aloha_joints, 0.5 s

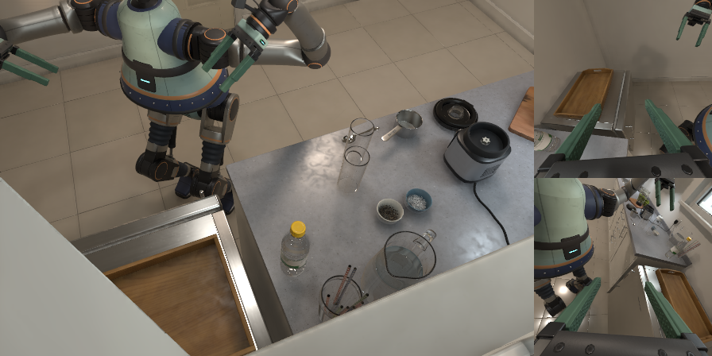R joints 90 40 -52 90 -45 92 -68, 381 -76 249, -28 77 -57, 77 54 35, 80. L joints 96 110 -33 115 -47 88 -10, 273 366 312, 72 -43 -55, -56 -83 -8, 80. Torso joints 274. Camera 853 754 918, -50 -23 -83, -40 91 0
[1.668, 1.917, -0.579, 2.014, -0.825, 1.530, -0.170, 1.00, 1.573, 0.701, -0.904, 1.569, -0.778, 1.604, -1.190, 1.00, 0.274]

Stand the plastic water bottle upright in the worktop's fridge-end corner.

[1.519, 1.925, -0.608, 1.964, -1.117, 1.455, -0.001, 1.00, 1.574, 0.700, -0.904, 1.568, -0.778, 1.604, -1.189, 1.00, 0.273]
